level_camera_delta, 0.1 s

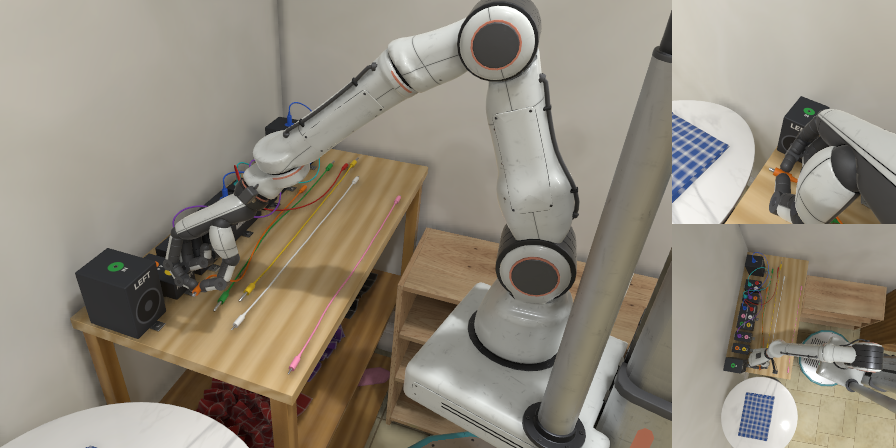R -248 664 782, -8 91 -39, -97 1 23, 0, tips 25 54 154, 26 79 156, 9 64 89, -14 61 79, -31 60 72. Base. Camera 1620, 0 55 84, 100 -1 0

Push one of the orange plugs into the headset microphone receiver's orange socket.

R478480537508473511500t502518490i504482490m500499501r500500500l500500500 B500500500
